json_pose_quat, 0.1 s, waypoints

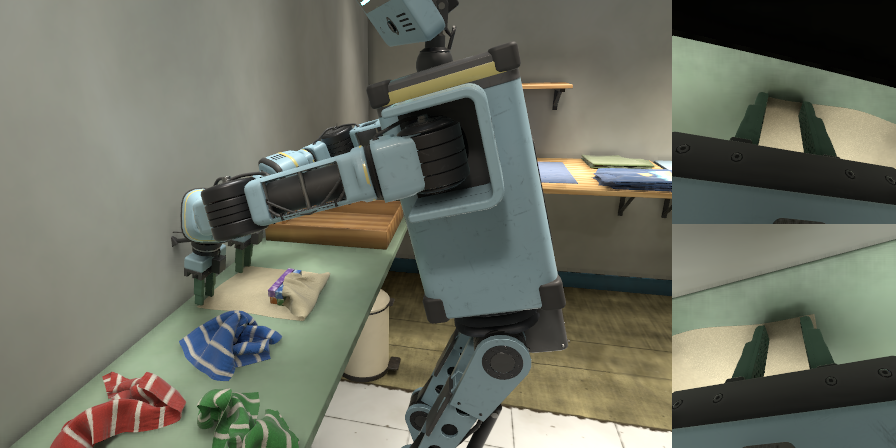R 572 -107 19, 16 1 -99, 0 -100 -2, 36. L 581 80 18, 17 0 -99, 0 -100 0, 36. Base. Camera -40 988 548, 28 -90 -32, -96 -28 -3
{"right": {"position": [0.572, -0.107, 0.019], "rotation": [0.007, -0.997, 0.001, -0.083], "gripper": 0.036}, "left": {"position": [0.581, 0.080, 0.018], "rotation": [0.000, -0.996, 0.002, -0.086], "gripper": 0.036}, "base": [0.000, 0.000, 0.000]}

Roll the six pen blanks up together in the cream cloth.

{"right": {"position": [0.572, -0.107, 0.015], "rotation": [0.007, -0.996, 0.001, -0.085]}, "left": {"position": [0.581, 0.080, 0.017]}}
